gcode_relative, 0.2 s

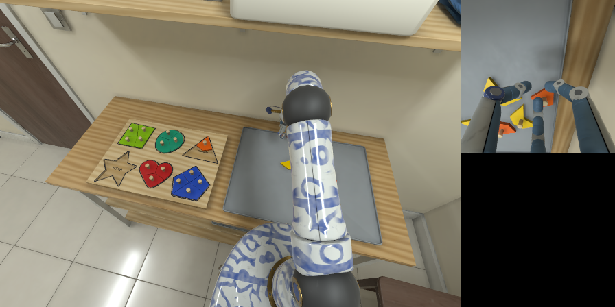R 638 47 832, -1 0 -100, 86 -52 -1, 26, tips 0 -21 146, 18 11 147, -18 10 147. Base. Camera 11 165 1526, 56 11 -82, 20 -98 0

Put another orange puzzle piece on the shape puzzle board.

G91 G1 X10.5 Y-38.1 Z-2.1 A-0.1 B0.1 C-9.9 S25.9
